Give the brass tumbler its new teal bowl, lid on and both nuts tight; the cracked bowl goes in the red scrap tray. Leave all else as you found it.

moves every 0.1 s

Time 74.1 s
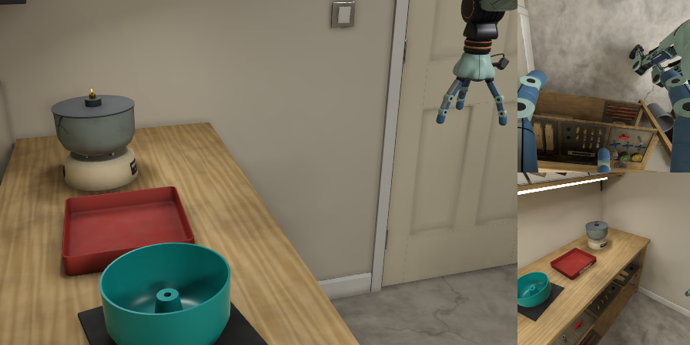C523 R624600575500600499491499400142t500418647i571541647m429541647e641508494

hold
B501499500
B502497501
B504495503
B506492504
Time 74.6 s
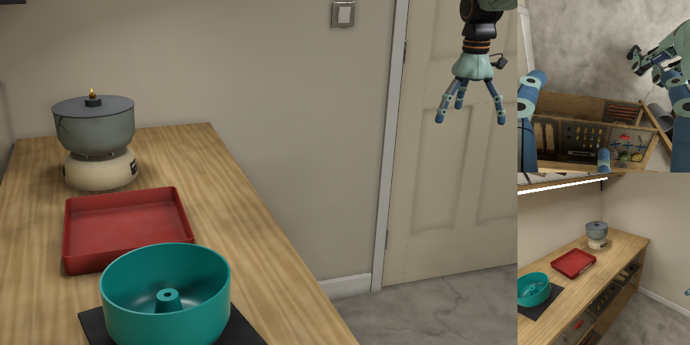C523 R624600575500600500491500400142t500418647i571541647m429541647e640508495

B509489505
B511486506
B513483507
B515481508
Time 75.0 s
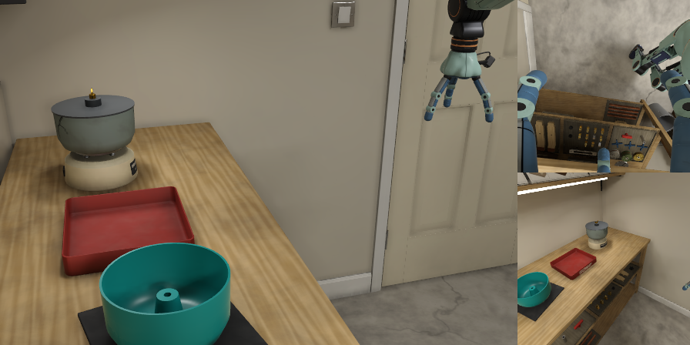C523 R617600581500600500493500400142t500418647i571541647m429541647e636508501

B516479510
B518476511
B520474512
B522472512
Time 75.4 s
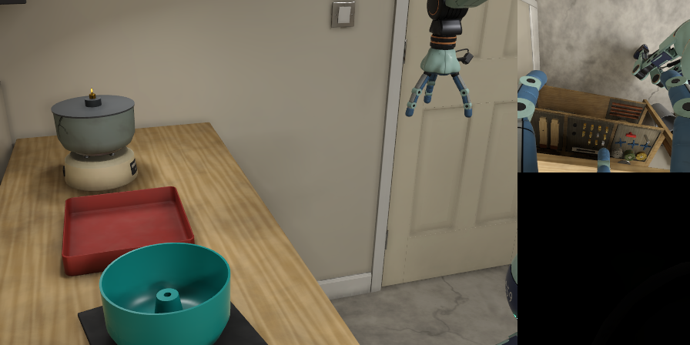C523 R609600589500600500496500400142t500418647i571541647m429541647e628508512

B523471513
B525469514
B526467515
B527465516
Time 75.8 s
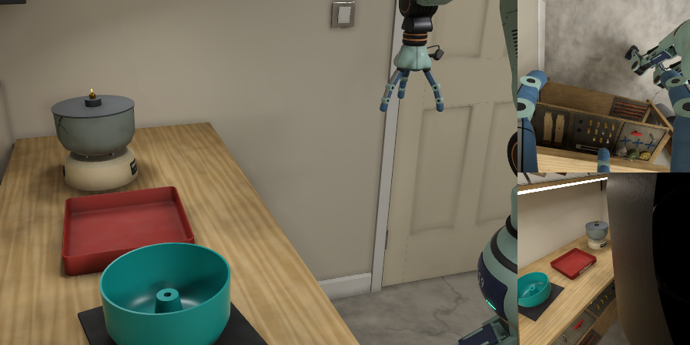C523 R593600603500600500500500400142t500418647i571541647m429541647e617508525

B528464516
B529463517
B530463517
B531461518
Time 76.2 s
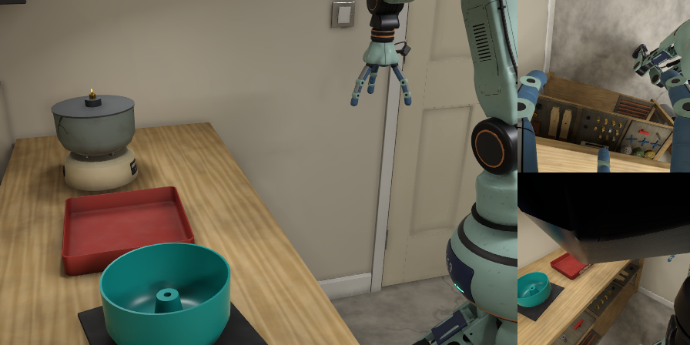C523 R575600617500600500506500400142t500418647i571541647m429541647e603508540

B531461517
B531460518
B531460518
B532460518
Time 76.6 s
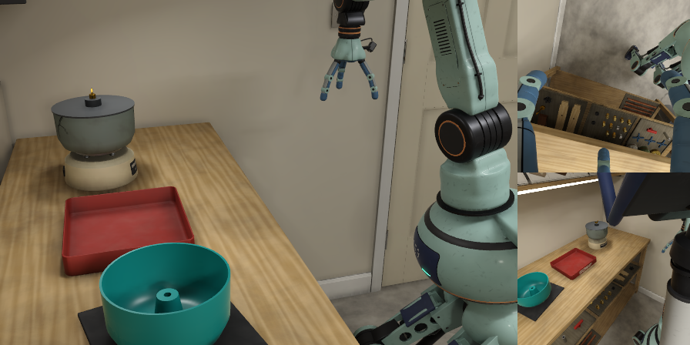C523 R556600631500600500511500401142t500418647i571541647m429541647e588508556

B531461517
B531461518
B530462518
B529463517
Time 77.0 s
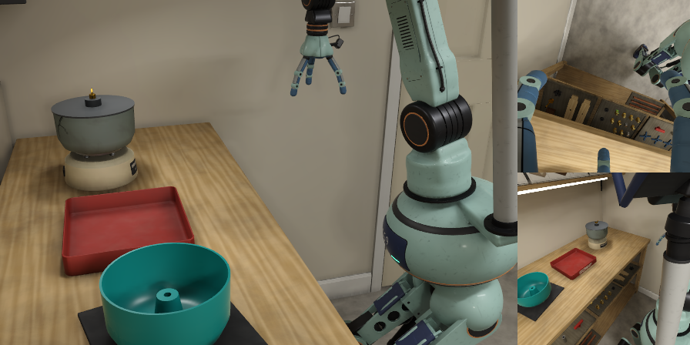C523 R535600644500600499516499401142t500418647i571541647m429541647e572508570

B528464516
B528465516
B527466515
B526467515
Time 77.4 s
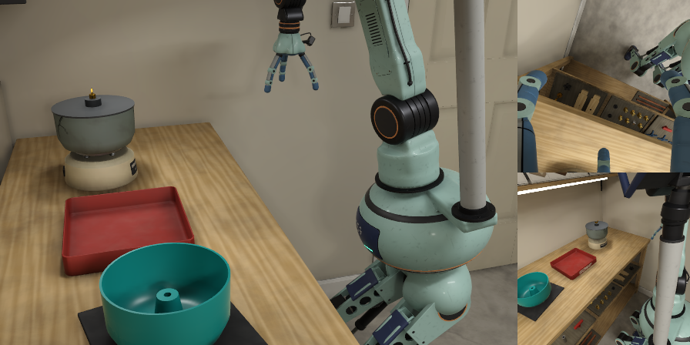C523 R517600654500600499521499402142t500418647i571541647m429541647e557508582

B524469514
B522471513
B521474512
B519476511
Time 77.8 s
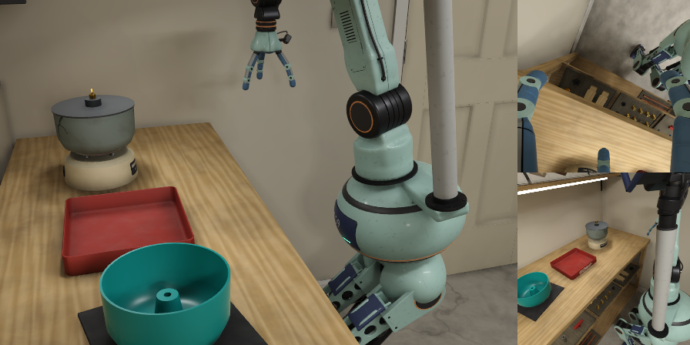C523 R501600662500600499525499403142t500418647i571541647m429541647e544508592

B517478510
B516479509
B514482508
B511485507
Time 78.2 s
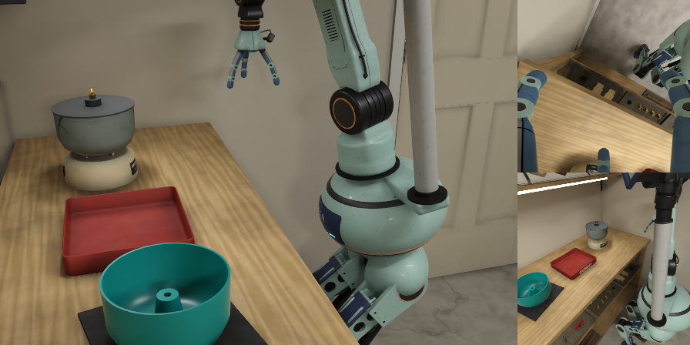C523 R489600667500600499528499404142t500418647i571541647m429541647e534508598

B509488505
B507491504
B505494503
B503496502
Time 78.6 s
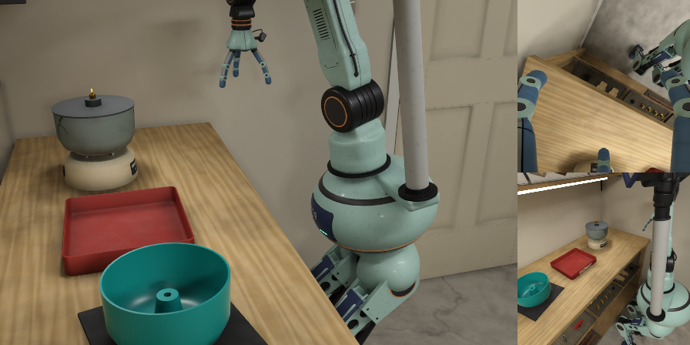C523 R484600670500600499529499404142t500418647i571541647m429541647e530508601

hold
hold
hold
hold
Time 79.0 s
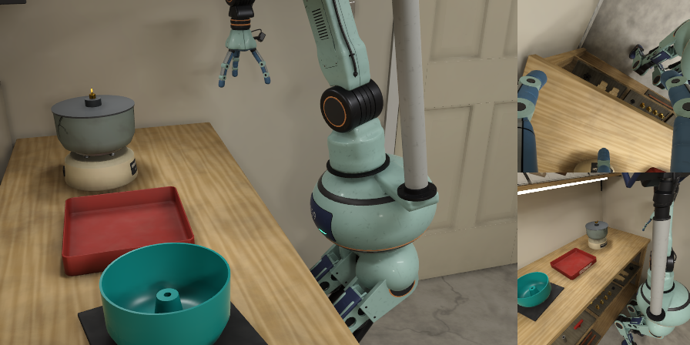C523 R484600670500600499529499404142t500418647i571541647m429541647e529508602

hold
R493498494500506501500t500508500i493496500m507496500
R485496486500514502500t500512500i490494500m510494500
R475494478500524502500t500511500i490495500m510495500
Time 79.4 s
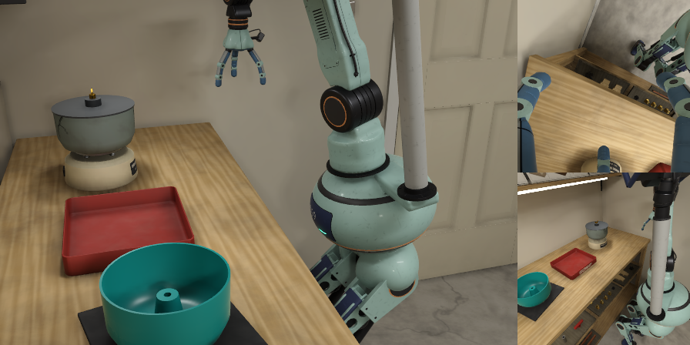C523 R482599668499600499523500403138t500423647i567538647m433538647e530508600

R469493472499533503500t500508499i491495499m509495499
R465492469498543504500t500506500i491495500m509495500
R464491468497549505500t500505500i491494500m509494500
R465492469496551504500t500506500i490494500m510494500
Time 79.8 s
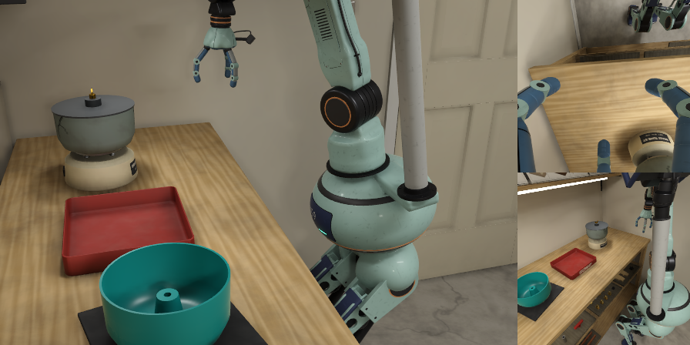C523 R466596654494600500460498408110t500435647i553531647m447531647e530508596

R468492471495552504500t500507500i490494500m510494500
R470493474495552504500t500508500i490495500m510494500
R471493474495551504500t500508500i490494500m510494500
R471493474494552504500t500508500i490494500m510494500
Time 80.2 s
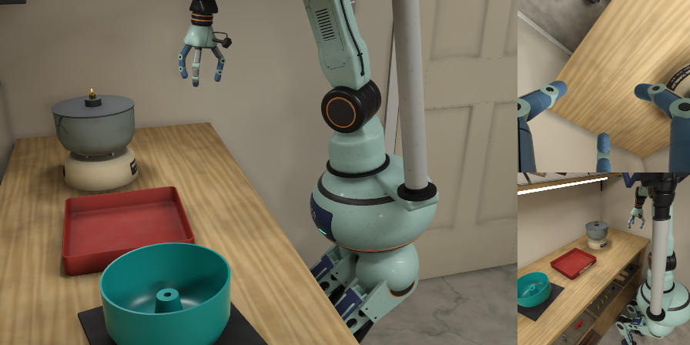C523 R453592642489599500408490462086t500444647i542524647m458524647e529508594

R471493475493552504500t500508500i496497500m504498500
R472494476492551504500t500509500i496498500m504498500
R473494476492551504500t500511500
R473493476491551504500t500506499i489494498m511494498
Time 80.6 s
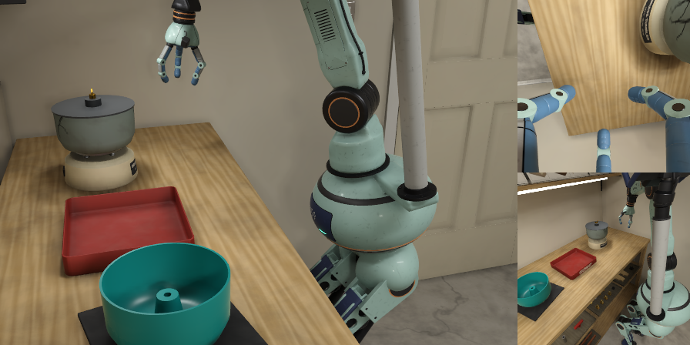C523 R440589631485599500409486539069t500455647i536521647m464521647e526509593

R473494476491550504500t500504500i499499500m501499500
R472494476490550504500t500507499i492495498m508495498
R471493474489552505500t500502500i504502500m496502500
R470493473489551504500i503502500m497502500
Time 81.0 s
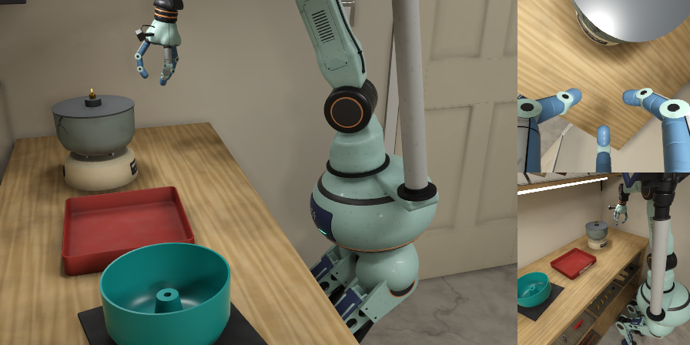C523 R430587621481598500453491588056t500461646i530517646m470517646e522510592

R469493472489551504500i505503501m495503501
R466495471488551504500
R464496469487551503500
R463498467488547502500
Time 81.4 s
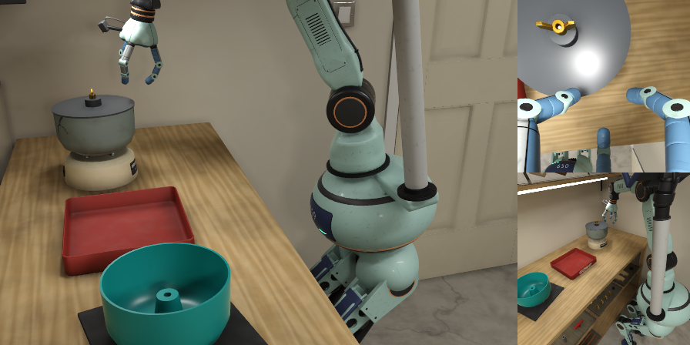C523 R414584607477597500536509593063t500460646i534520647m466520647e514514591

R462500467489542502500
R465501471492532501500
R472500477495520501500
R480500483497510501500
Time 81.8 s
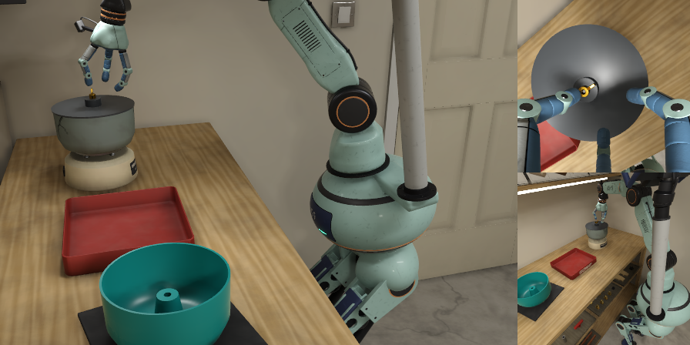C523 R399584594476597501575518564063t500460646i534520647m466520647e501522589

R487500489
R494500494
R498500498
hold
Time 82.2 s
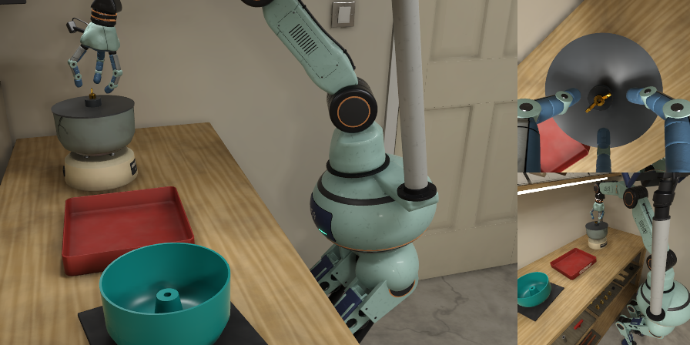C523 R396584591476597500577519561063t500460646i534520647m466520647e498524588

hold
R498505499498510498500
R497510497495520496500t500504500i496498500m504498500
R495513496495525494500
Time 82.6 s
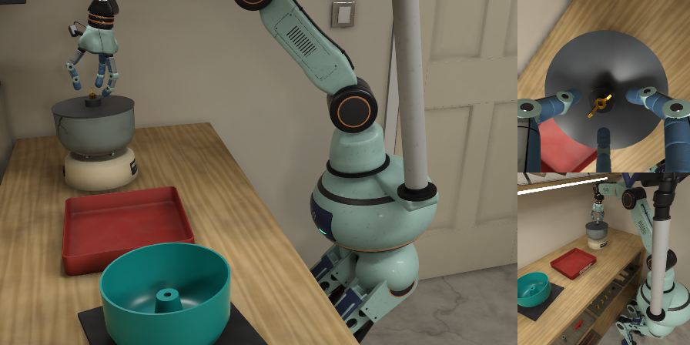C523 R395587590480598500588518544060t500462646i533519647m467519647e496526588

R495513496496523492500t500504500i496498500m504498500
R495510497497514490500t500504500i496498500m504498500
R496506499499505488500t500504500i496498500m504498500
R498501500500501490500t500502500i497498499m504498499
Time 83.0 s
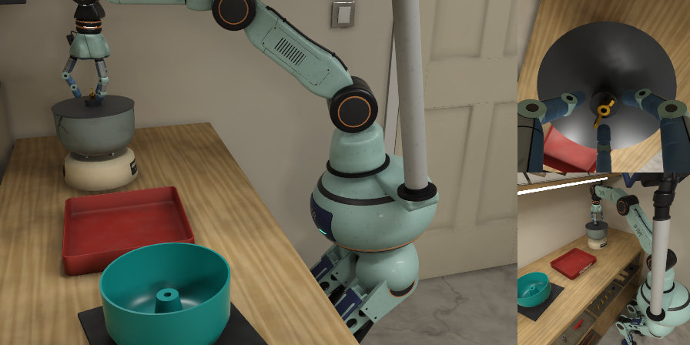C523 R394590589495600500596505528050t500467646i528517647m472516647e484537589

R500499499500500493500t500510498i487492496m513492496
Rt500503500i496497499m504498499
R500500500t500508498i490494497m510494497
Rt500496501i506504502m494504502
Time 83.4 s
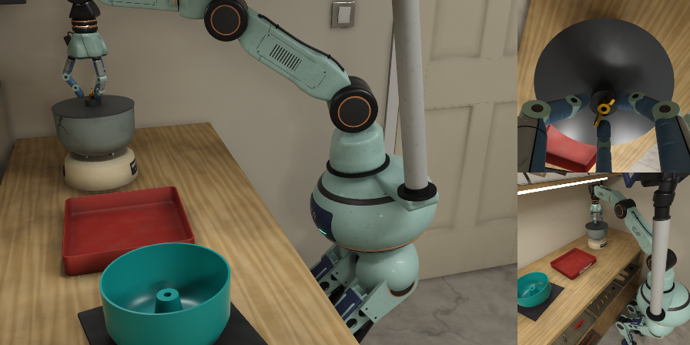C523 R394590589499600500596501528035t500472645i521512644m479512644e480544589

Ri506504502
Rt500501502i500500503m500500503
R500500501500499500500t500503501i498499501m502498501
R501500501t500504500i496498500
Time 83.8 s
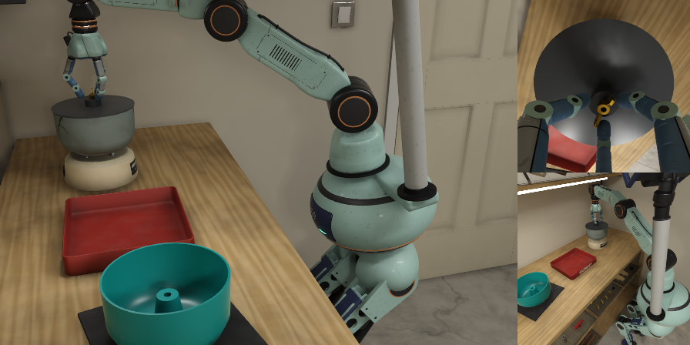C523 R394590589500600500596500529036t500473647i522513647m478513647e480544589

Rt500505500i495497500m505497500
Rt500505500
Rt500505500i496497500m505498500
Rt500505500i495497500m505497500
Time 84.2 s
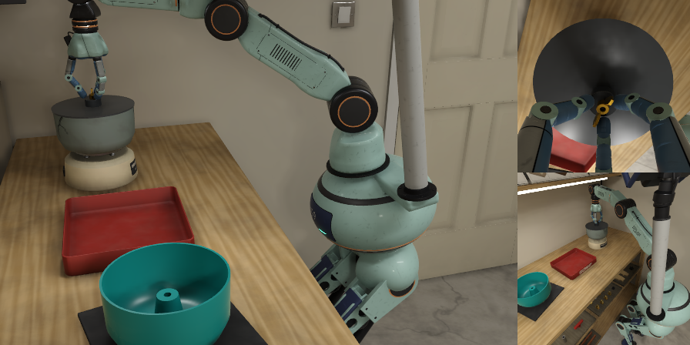C523 R394590589499600500596501529025t500479647i518510647m482510647e480543589

Rt500505500i495497500m505497500
Rt500505500i495497500m505497500
Rt500505500i495497500m505497500
Rt500505500i495497500m505497500
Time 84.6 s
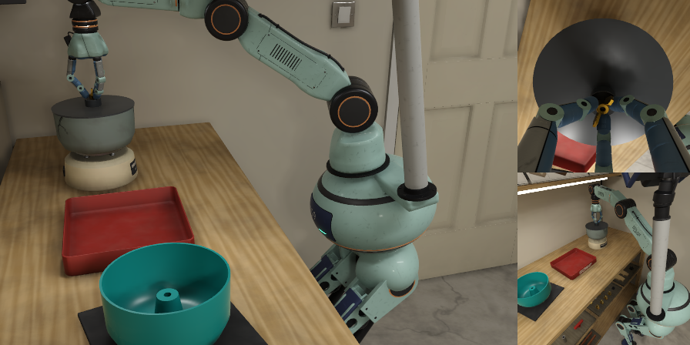C523 R394590589499600500596501529015t500484647i513508647m487508647e480543589

Rt500500499i494497499m501499499
Rt500500499i494496499
R500500500500498499500t500506497i493496496m507495496
R500500500500492500500t500512495i488492492m514491492
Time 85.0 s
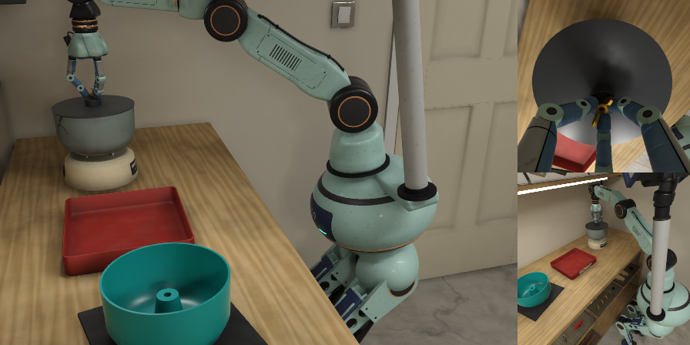C523 R394590589500600500595500531012t500484647i510507648m489507647e480544589

R499500499500483500500t500514495i486491491m516491492
R500499499500466500500t500513495m514491492
R500500500500450500500i487489491
R500500500500443500500i489487491m514493492
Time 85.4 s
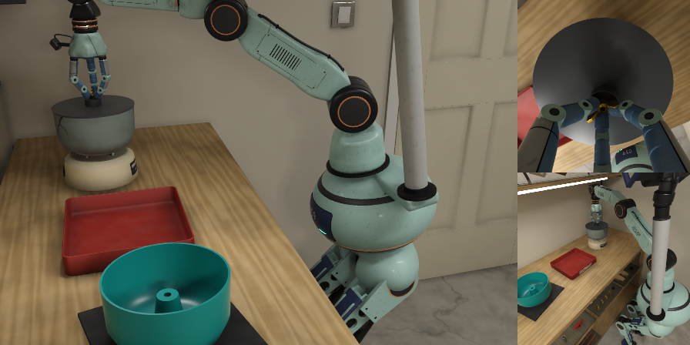C523 R394590589500600500571500570010t500485647i507511647m489504646e480543589

R500500500501441500500t500513494i491483491m516495492
R498499500501441500500t500515492i494478491m517497491
R498500499500440499500t500516491i503480496m519496490
R499501499500440499500t499519490i505480498m521497489
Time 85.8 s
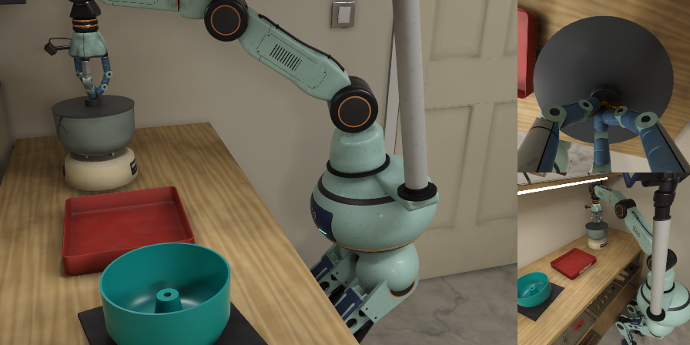C523 R394590590500600500492500600006t500486647i497509641m490502646e480544589

R499501499500441500500t499518490m520496489
R499501498500442500500t499517490i504480497
R499502498500442499500t499517490m519497489
R499502497500441499500t499517490i503479496m517498491
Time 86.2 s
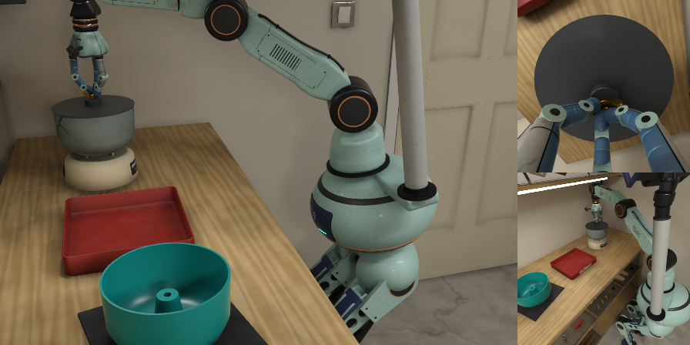C523 R394589590499600500419499558004t500487646i498509642m493501644e480544589

R499503497500441499500t499513492i504482497m512500494
R500503497500442499500t499511494i499489497m511501496
R501503496500441499500t499506497i505492500m505504499
R501503497500440499500i505492501m505501499
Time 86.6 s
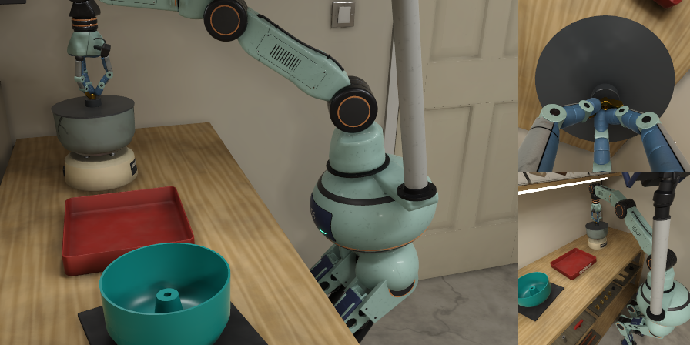C523 R394589590499600500407499464005t500487646i498511642m492501645e480544589

R501503497500441499500
R502503497500441499500t499505498m507500497
R503503497501441498500t499505498
R503503498501442498500
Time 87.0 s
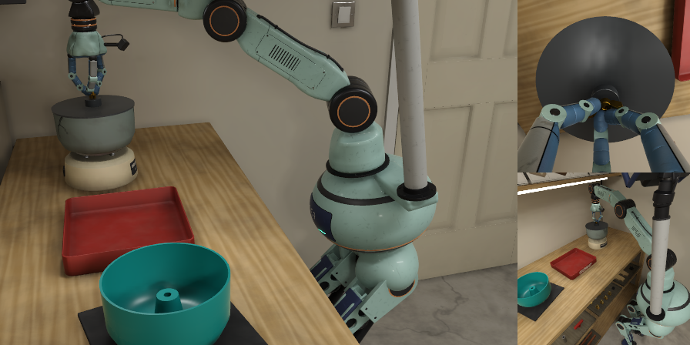C523 R393589590499600500458500409006t500487646i497510642m491501645e479544589

R503503499500442499500
R503503500500441499500
R504503500501441499500
R503503500501441499500
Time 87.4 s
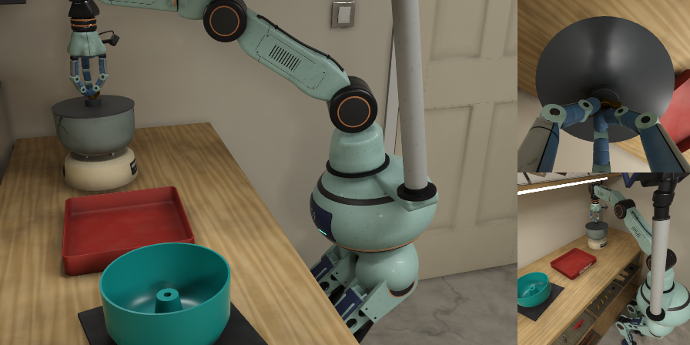C523 R393589589499600500553500415006t500486647i497509642m491500644e479544589

R503503501501442499500t499504498i503498501m506501498
R503503502501442499500t500502499i502499500m502501499
R502503503501446499500t500499500i501501500m499501500
R501503503501466499500t500497500i503502501m497502501
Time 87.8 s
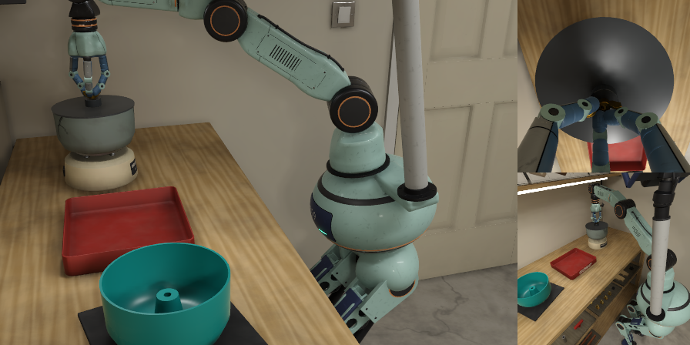C523 R394589589499600500598501479008t500485647i496510641m490500644e480544589

Rt500496500i506503501m496504501
Rt500484499i525508504m485513502
Rt500483500i535512505m478518502
R500501501500500500500t500487500i537512504m481517501
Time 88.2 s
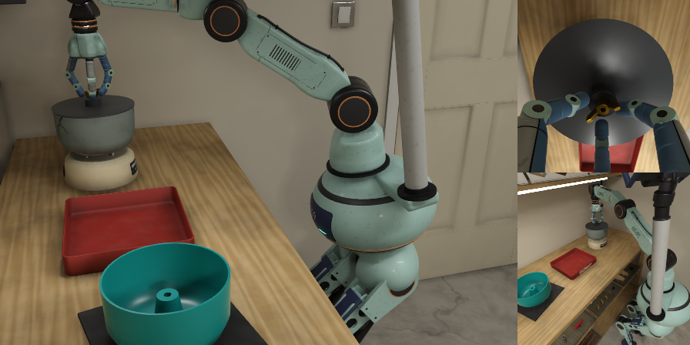C523 R394590589500600500599500483042t500469647i519519645m474513646e479544589

Rt500495500i530509501m492508501
Ri511498501m500502501
R500500500500504500500i497494501
R500500500500525500500i491493501
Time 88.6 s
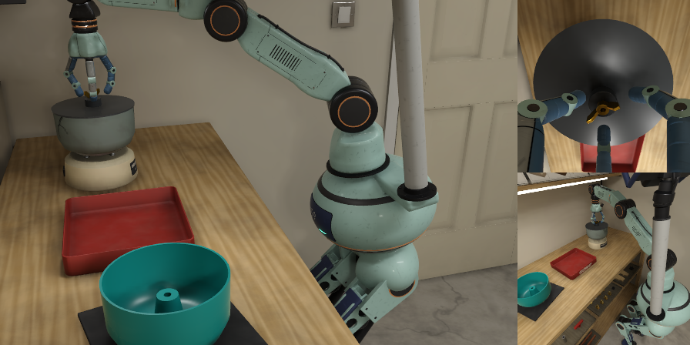C523 R394590589500600500597500477056t500467647i535520646m471517647e480544589

R500500500500547500500i492496501m501499500
R500500500499557500500i495498500
R500500500499559500500
R500500500500559500500
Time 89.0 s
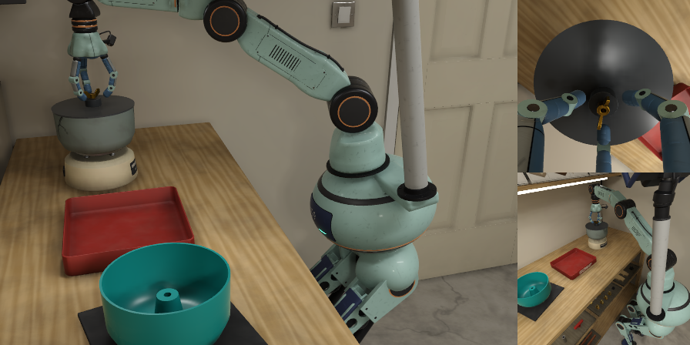C523 R394590589500600500547500412051t500467647i529517647m471517647e479544589

R500500500500559500500
R500500500500559500500
R500500500500559500500
R500500500500558500500
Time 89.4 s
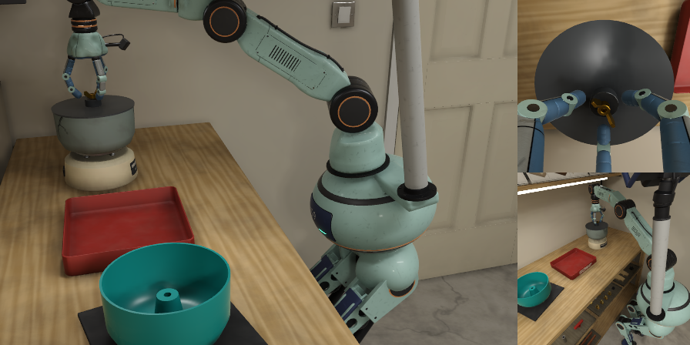C523 R394590589500600500472500404051t500467647i529517647m471517647e479544589

R500501500500559501500
R500501500499559501500
R501500500499559500500
R500499500500559500500
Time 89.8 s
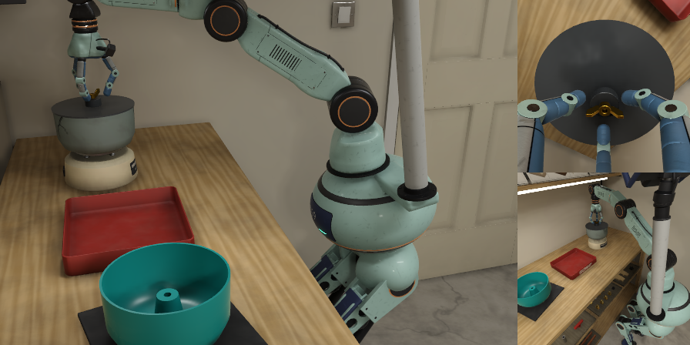C523 R394590589500600500404500472051t500467647i529517647m471517647e479544589

R500500500500558500500
R500500500499558501500
R500500500499559501500
R500500500500559500500
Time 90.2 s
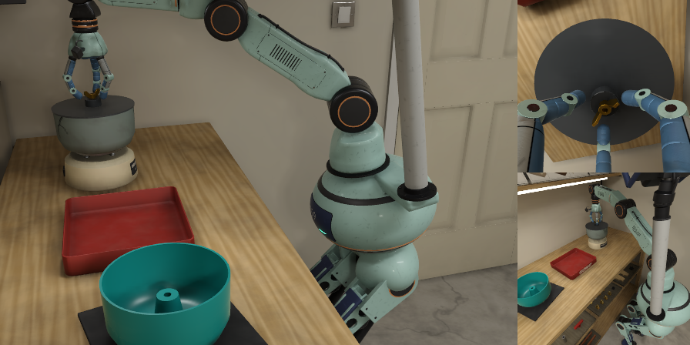C523 R394590589500600500417500556051t500467647i529517647m471517647e480544589

R500500500500558500500
R500500500500559500500
R500500500499559501500
R500500500500559501500
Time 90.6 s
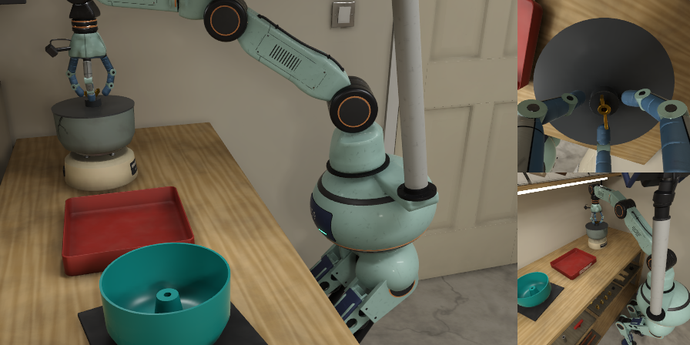C523 R394590589500600500491500600051t500467647i529517647m471517647e480544589

R500499500500560500500
R500500500499560500500
R500500500500559501500t500506500i495497500m506497500
R500500500500559500500t500512500i490494500m511494500
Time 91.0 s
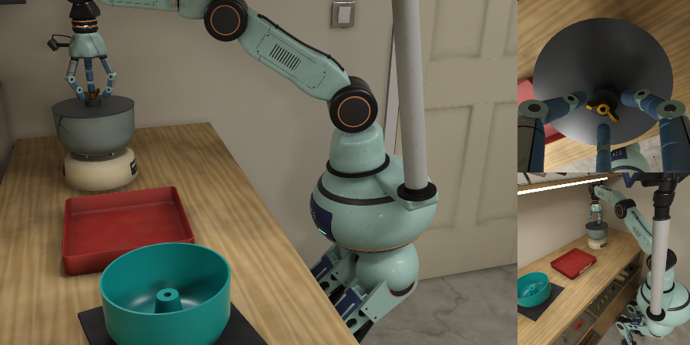C523 R394590589500600500572500570045t500470647i527516647m473515647e480544589

R500500500500556500500t500512500i490494500m511494500
R500500501500534500500t500498500i490494500m512493500
R500500500500512500500t500501499i499499499m502499499
Rt500508498i493496497m508496496
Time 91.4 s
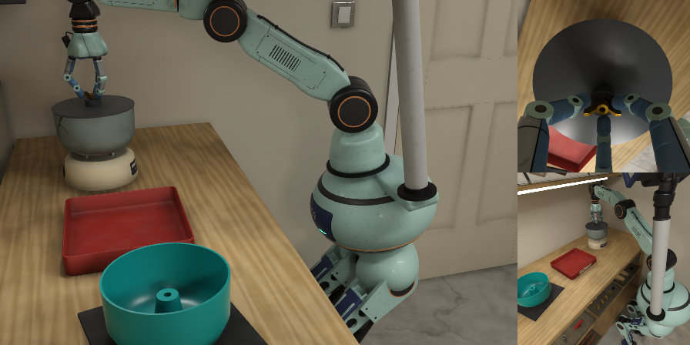C523 R394590589500600500594500534027t500474647i518510646m484509647e479544589

Rt500506500i496498500m503498500
R500500500t500507501i497499501m503498501
Rt500503501i503502501
R501500500500496500500t500505500
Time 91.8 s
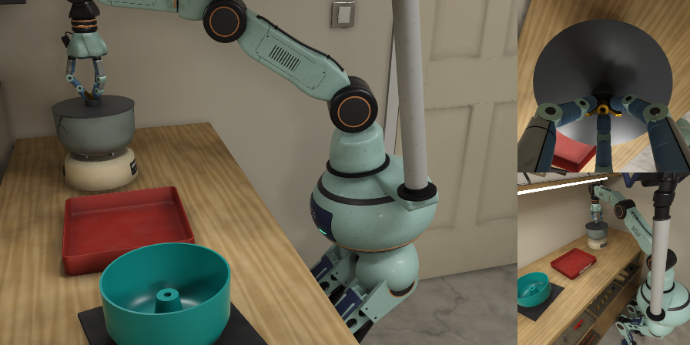C523 R394590589500600500594500535019t500482647i516509647m487508647e479544589

R500500500500475500500t500503498i495497498m505497498
R500500500500453500500t500507496i488494496m509495495
R501500500500442500500t500510495i485492494m513493493
R501500500500441500500t500511495i487493494m513492492
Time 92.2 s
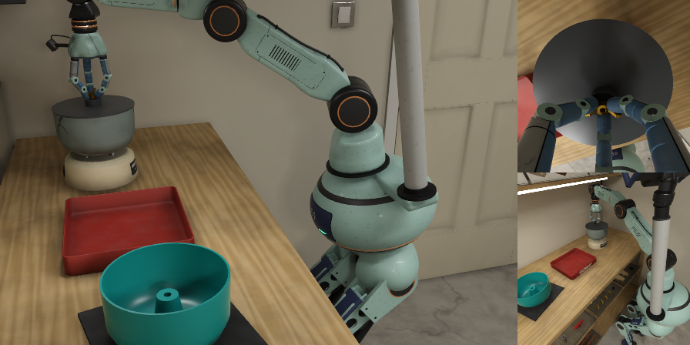C523 R394590589500600500559500580013t500483646i512506645m489507646e479544589

R501500499500441500500t500511495i487494493m514491492
R501499499501440500500t500512494i486493492m515491490
R501499499501440500500t500511495i486494493m515491491
R501499500500441499500t500510495i487494493m514491492
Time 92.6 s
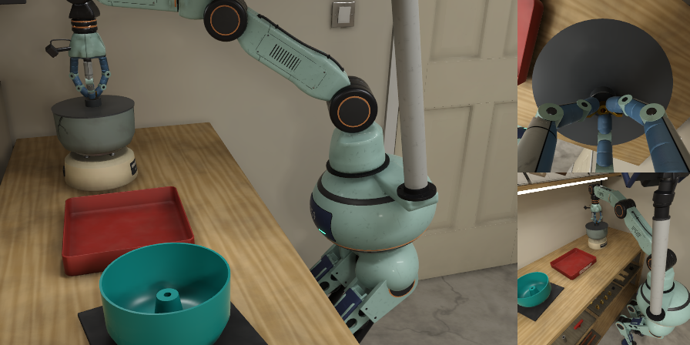C523 R394590589499600500475500597011t500485646i512505645m490508646e480544589

R501499500500442499500
R501499500500441500500
R502500500500440500500t500508496i488495493m512491492
R502500500501440499500
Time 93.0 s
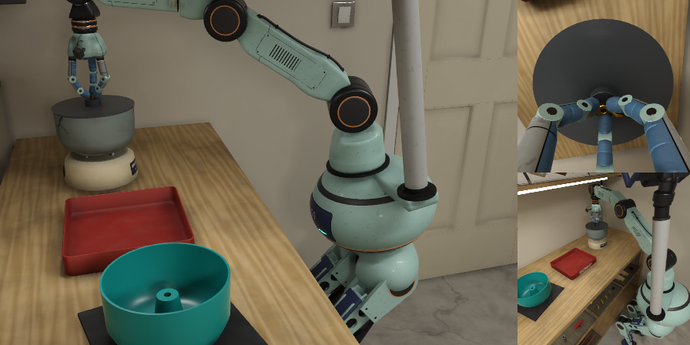C523 R394590589500600500405500532011t500486645i512505645m489508646e480544589

R501499500501441499500t500507497i488495494
R501499501500440500500
R501500501500441500500m514490491
R501500501501441499500m513491492
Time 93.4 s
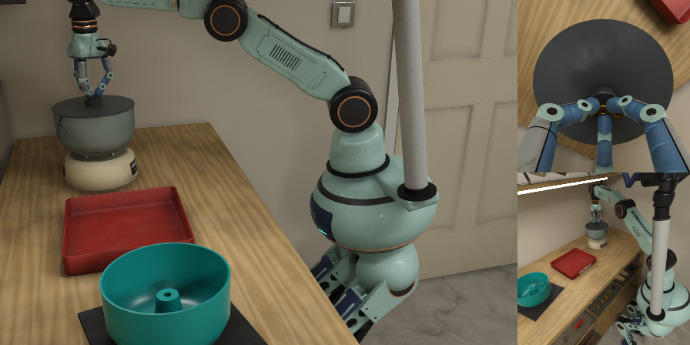C523 R394590589500600500415500447011t500486645i511506645m489508646e480544589

R501500501501440499500
R501500501500441500500
R501500501500441500500i490495495
R500500501501440500500t500506497i491495495m513492493
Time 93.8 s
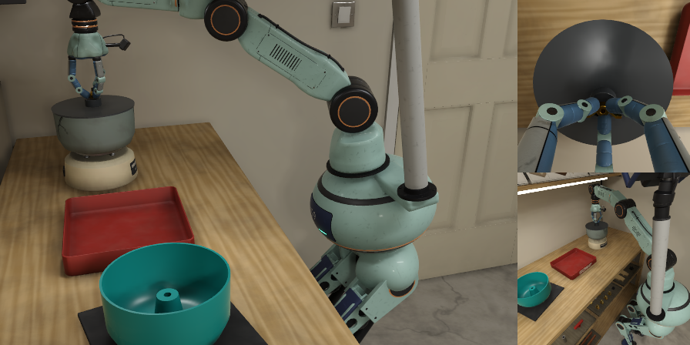C523 R394590589500600500487500401011t500485646i511505645m488508646e480543589

R500500501501440500500m513492493
R500500501501440499500
R500500501500441499500i492496496
R500500500500440500500t500505498i494497497m510494495
